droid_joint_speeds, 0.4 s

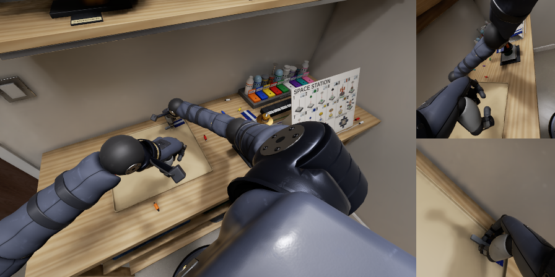R joints 36 35 -31 56 29 -47 27, 655 -425 19, 0 0 -100, 95 -30 0, 1, tips 15 36 124, 16 58 126, 6 44 69, -10 40 61, -21 40 55. L joints 66 0 -80 107 52 -72 27, 339 -201 237, 0 -1 -100, -25 97 -1, 10, tips 18 -29 106, 18 -65 108, 7 -43 74, -10 -40 66, -21 -40 59. Torso joints 809. Base. Head -51 51. Camera 98 -59 694, 40 -49 -78, -78 -63 0

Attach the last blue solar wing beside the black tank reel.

[-0.12, 0.05, 0.02, 0.21, -0.06, -0.07, 0.12, 1.00, 0.000, -0.015, 0.005, -0.003, 0.016, 0.005, 0.000, 0.000, 0.003, 0.000, 0.000, 0.003, -0.001, 0.000, -0.003, 0.00, 0.00, 0.00, 0.00, 0.00, 0.00, 0.00, 0.89, 0.000, 0.000, 0.000, 0.000, 0.000, 0.000, 0.000, 0.000, 0.000, 0.000, 0.000, 0.000, 0.000, 0.000, 0.000, 0.000, 0.000, 0.000, 0.000, 0.00, 0.00]
